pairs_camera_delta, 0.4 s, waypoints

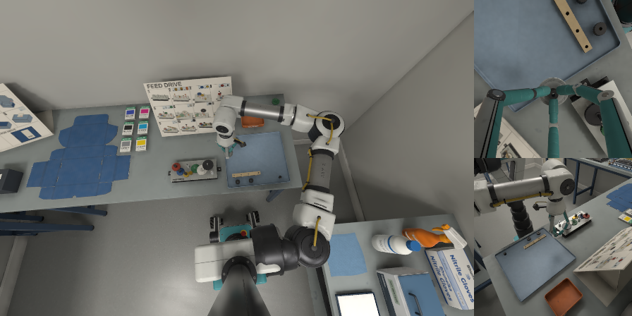R -46 -30 966, 0 36 93, -85 49 -19, 11, tips 0 -11 199, 10 6 199, -10 7 199. Base. Camera 1788, 0 -36 -93

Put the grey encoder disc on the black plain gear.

position x=-87 y=+40 z=-21 rotation rx=-0.1 ry=+0.1 rz=+0.0 grip=-11 thumb thumb_x=+0 thumb_y=+11 thumb_z=-4 index index_x=-14 index_y=-8 index_z=-5 middle middle_x=+13 middle_y=-8 middle_z=-5 | base forward=+0 left=+0 turn_left=+0.0
